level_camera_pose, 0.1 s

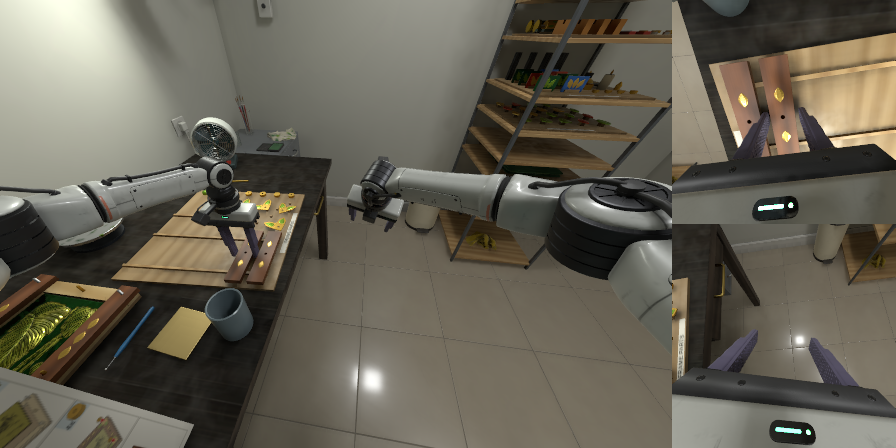R 105 443 525, 7 85 52, 93 14 -35, 96. L -270 497 451, 0 100 0, -100 0 8, 55. Base. Camera 530, 0 65 76, 100 0 0
R526611381507585552593514465096 L432624363500600500400500508055 B500500500

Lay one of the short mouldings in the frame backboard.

L433624363500600500400500508015
